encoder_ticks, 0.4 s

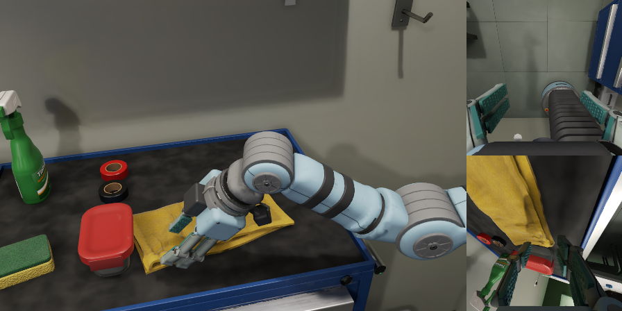R joints 66 15 56 -7 -87 -11, 642 -407 1020, 51 -33 -79, 13 94 -31, 47. L joints 69 0 46 0 -115 0, 552 212 951, 0 0 -100, 0 -100 0, 120. Torso joints 320. Camera 651 81 1496, -17 -82 -55, -98 21 -2
2800,2221,2681,1973,1060,1918,47,2831,2048,2569,2048,743,2048,120,320

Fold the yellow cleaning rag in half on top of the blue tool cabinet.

2821,2145,2803,1916,900,1928,69,2831,2048,2570,2048,743,2049,120,320
